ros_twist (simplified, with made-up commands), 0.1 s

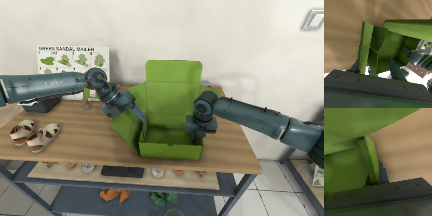R 535 -109 18, 14 -1 -99, 0 -100 1, 9. L 522 137 109, 0 -53 -85, 1 -85 53, 63. Base. Head 4 38. Camera 114 6 498, 79 6 -61, 7 -100 0

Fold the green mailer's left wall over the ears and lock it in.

right_twist: {linear: {x: 0.000, y: 0.000, z: 0.000}, angular: {x: 0.00, y: 0.00, z: 0.00}}
right_gripper: {position: 0.000}
left_twist: {linear: {x: -0.001, y: -0.106, z: 0.016}, angular: {x: 0.73, y: 0.03, z: 0.02}}
left_gripper: {position: 0.062}
cmd_vel: {linear: {x: 0.000, y: 0.000}, angular: {z: 0.00}}
head: {pan: 0.00, tilt: 0.00}
